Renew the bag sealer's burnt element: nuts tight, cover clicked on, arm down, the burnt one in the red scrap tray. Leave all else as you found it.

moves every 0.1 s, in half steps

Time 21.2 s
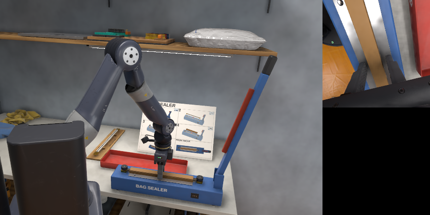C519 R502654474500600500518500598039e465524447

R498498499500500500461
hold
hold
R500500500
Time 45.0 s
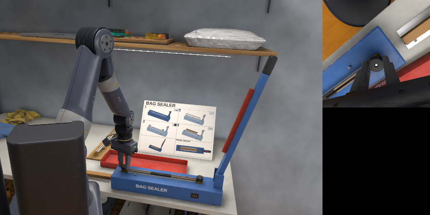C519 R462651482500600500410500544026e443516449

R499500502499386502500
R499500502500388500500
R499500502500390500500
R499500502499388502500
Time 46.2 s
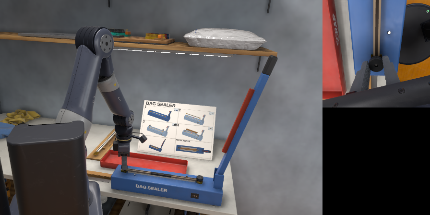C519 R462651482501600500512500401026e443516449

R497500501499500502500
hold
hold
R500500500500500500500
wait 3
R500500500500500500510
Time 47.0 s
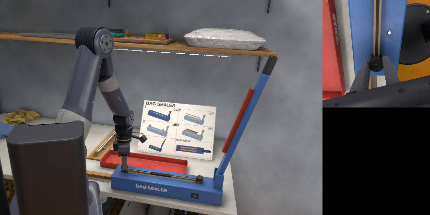C519 R462651482501600500513500401027e443516449

R500500500500500500508
hold
R498500499499532502500
R498500499499578502500
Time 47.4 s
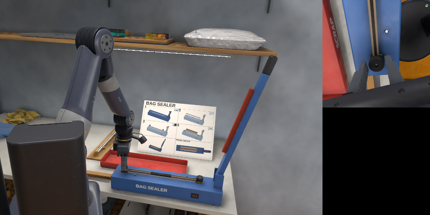C519 R462651482500600500495500400034e443517449

R500500500500604500500
R500500500499610497500
R500498500498612499500
R500498500500612500500
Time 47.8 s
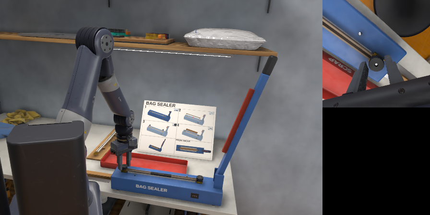C519 R462651482500600499422500437034e443517450

R500500500501612498500
R498500499501614498500
R498500499500612500500
R501500498500612500500
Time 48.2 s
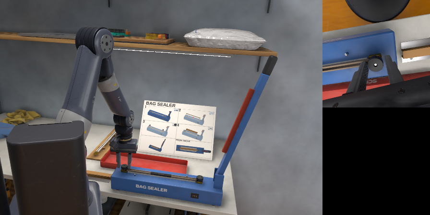C519 R462651482500600499402500518034e443517450

R501500498500612500500
R500498500501610498500
R500498500501612498500
R500500500500614500500
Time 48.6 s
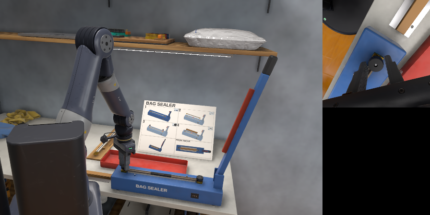C519 R462651482501600500449501586034e443516449

R500500500500612500500
R500500500500612500500
R498500499501612498500
R500500500501612498500
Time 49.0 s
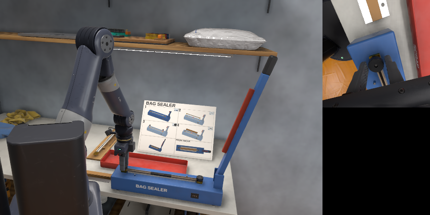C519 R462651482501600500531500595034e443517450

R500498500500612500500
R501498498500612500500
R500500500501612498500
R500500500501612498500
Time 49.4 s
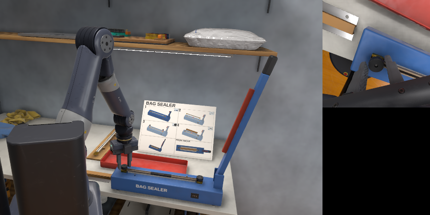C519 R462651482501600500592500539034e443517449

R500500500500612500500
R500500500500612500500
R500500500498582499500
R498500499498536499500
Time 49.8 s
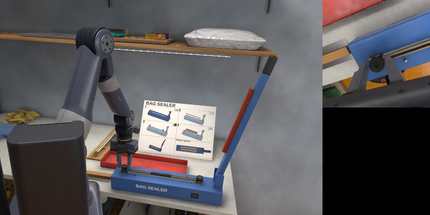C519 R462651482500600499596500472034e443517450

hold
R501498498
R501498498500500500465
hold
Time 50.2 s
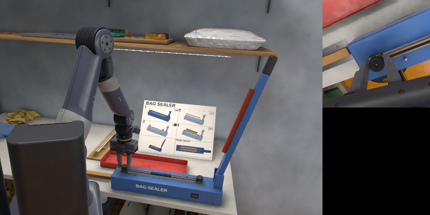C519 R462651482500600499595499470028e443517450

R500500500
hold
hold
R500500500502470501500
R500500500502424501500
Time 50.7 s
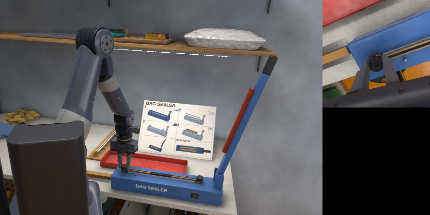C519 R462651482500600499598500479026e443517450

R500500500500396500500
R500500500499388502500
R500500500501388503500
R500500500501388503500
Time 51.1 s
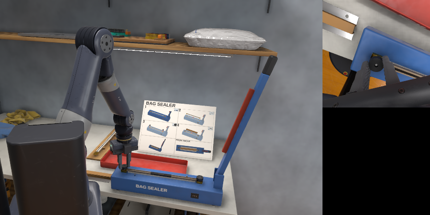C519 R462651482501600500582500558026e443516449

R500500500499388502500
R500500500499388502500
R500500500499388502500
R500500500499388502500
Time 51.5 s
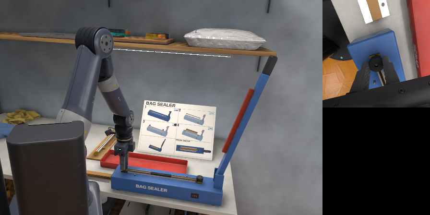C519 R462651482501600500510500599026e443516449

R500500500499388502500
R500500500497386501500
R500500500497388501500
R500500500499388502500
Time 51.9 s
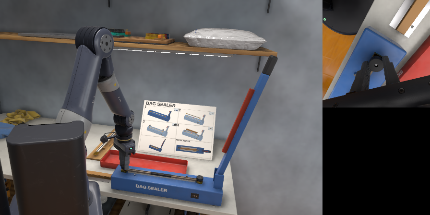C519 R462651482500600500432500573026e443516449

R500500500500388500500
R499500502500388500500
R499500502500386500500
R499500502500388500500
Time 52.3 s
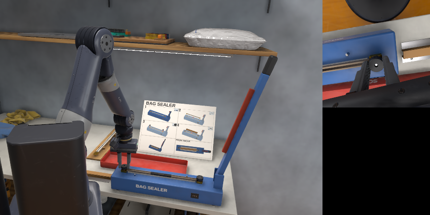C519 R462651482501600500400501496026e443516449

R499500502499388502500
R499500502499388502500
R499500502499388502500
R499500502501388503500
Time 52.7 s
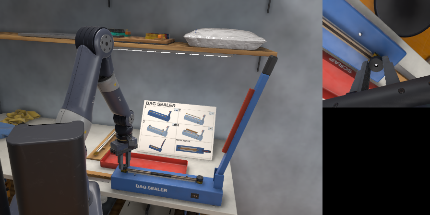C519 R462651482501600499437500422026e443516449

R499500502501388503500
R499500502499388502500
R499500502499416502500
R499500502499464502500
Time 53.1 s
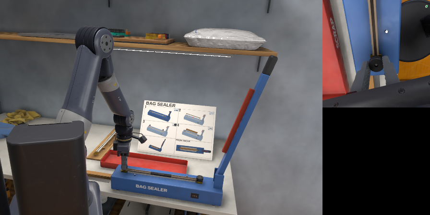C519 R462651482501600500509500400026e443516449

R500500500500492500500
hold
R500500500500500500510
R499500502500500500509
